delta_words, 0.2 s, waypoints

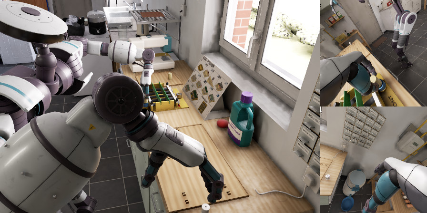R 45 444 398, 0 100 0, 99 0 -17, 119, tips 21 -14 152, 30 130 154, 6 130 155. L -92 825 1489, -2 100 -1, -2 1 100, 23, tips 22 -34 154, 30 -78 155, 6 -77 154. Base. Camera 922, 0 52 85, 100 -1 0

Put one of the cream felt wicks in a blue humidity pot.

R right 0t500500500i500500500m500500500 L down 6 tipaway 0 close 15t501493499i500505499m501503499 B500500500
